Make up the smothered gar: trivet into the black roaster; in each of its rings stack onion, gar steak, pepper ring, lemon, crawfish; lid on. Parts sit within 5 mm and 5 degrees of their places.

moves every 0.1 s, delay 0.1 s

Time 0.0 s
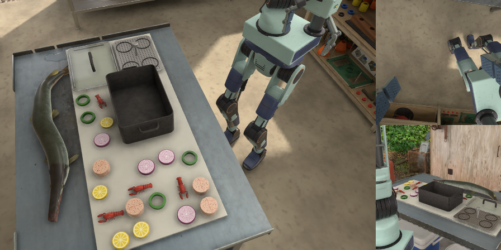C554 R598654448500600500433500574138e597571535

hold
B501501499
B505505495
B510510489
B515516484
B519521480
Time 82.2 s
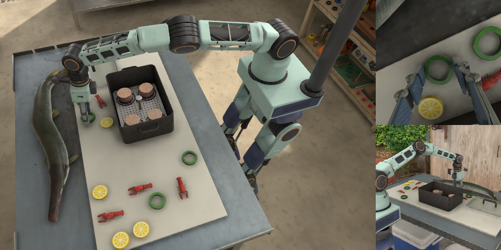C554 R406729430487599498483500599051e500633430

R507469504
R512461507
R517458511
R521459514e521464498
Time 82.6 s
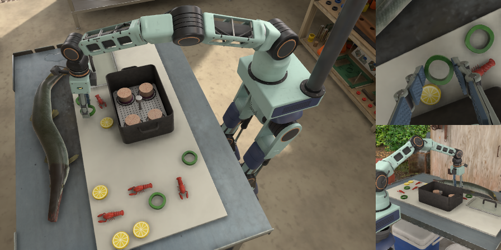C554 R410714432487599498483500599051e506621430

R524461516e522465498
R526463517500499499500e524466502
R531474520500498499500
R536486523
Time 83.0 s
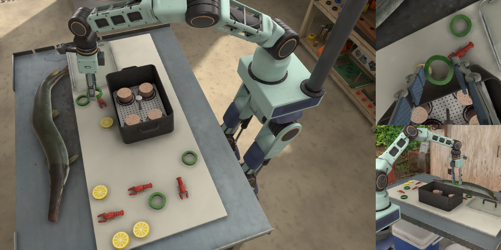C554 R420698439487599497482500598051e516605431

R538496524
R537502524501499499500
R530506519
R521507514
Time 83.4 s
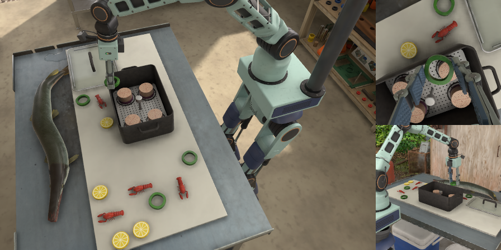C554 R436697449487599497480500598051e527594434

R510505507
R503502502
R500500500
hold
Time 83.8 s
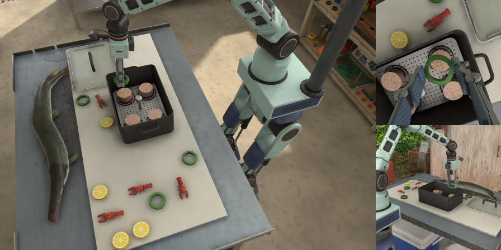C554 R440698452487599498480500598051e528593434

R500502500
R499512501
R499523502
R500531503e488511496
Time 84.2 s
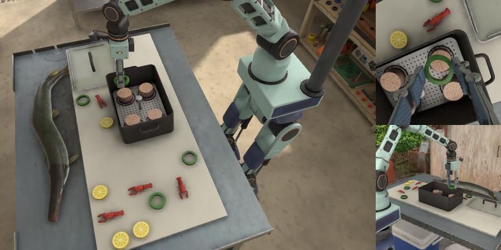C554 R440702452487599498480500598051e526595434

R500533501e488512496
R500526500e490510498
R500516500500500501514e494506499
R500508500
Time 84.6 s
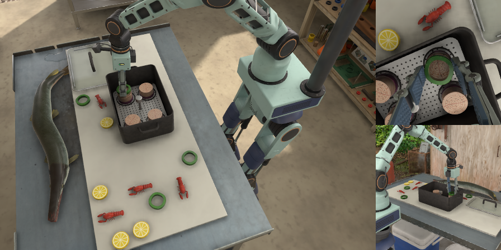C554 R440714453488599498480500598051e522599433

hold
R500501500
hold
hold
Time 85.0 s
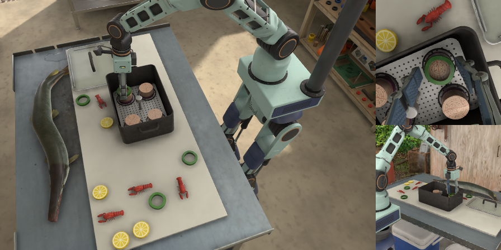C554 R440715453487599498480500598065e521599433

R500490500
R501479499
R505466495
R511460489500499499506
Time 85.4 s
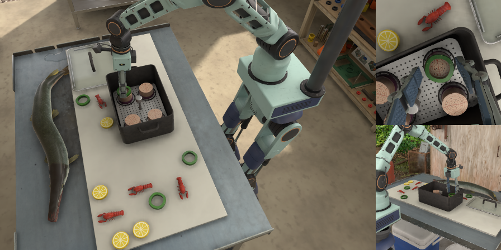C554 R441709452487599498480500598065e525595433

R521469478500498499500
R531483468500497499500
R536494463500495498500e530485490
R537498462501493497500
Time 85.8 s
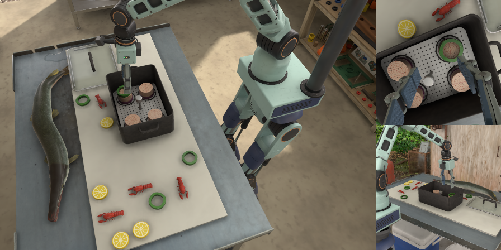C554 R451698442488599497477500597071e539587431

R536499462501492497500
R537500462501492497500
R537500462501492496500
R537500461501492496500
